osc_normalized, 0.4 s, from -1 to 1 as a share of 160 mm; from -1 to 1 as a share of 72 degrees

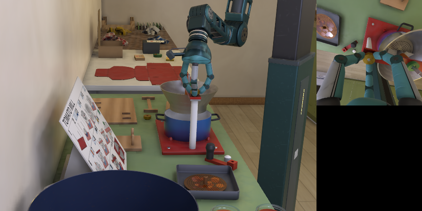R 74 402 976, 0 -1 -100, 35 -93 0, 23, tips 0 -20 152, 17 10 151, -16 10 151. Base. Camera -557 1666 1356, 50 -82 -30, -85 -53 2

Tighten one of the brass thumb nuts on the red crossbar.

[0.003, -0.001, -0.001, 0.002, 0.003, -0.080, 0.64, 0.000, -0.071, 0.067, 0.070, 0.043, 0.099, -0.068, 0.043, 0.096, 0.000, 0.000, 0.000]
